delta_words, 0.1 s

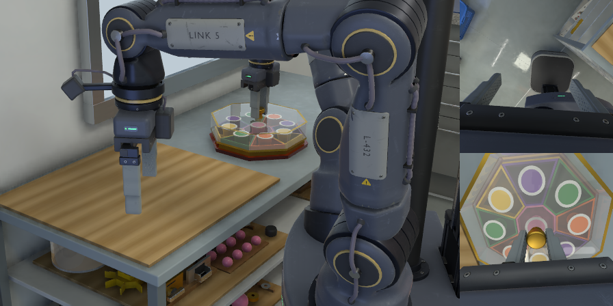R 85 621 1737, -1 100 0, 57 1 82, 29. L -116 440 917, 0 100 0, 7 0 100, 110. Base. Camera 705, 1 39 92, 100 -2 0

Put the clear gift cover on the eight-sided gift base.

R down 4 near 1 close 10 L right 0 tipaway 0 B500500500
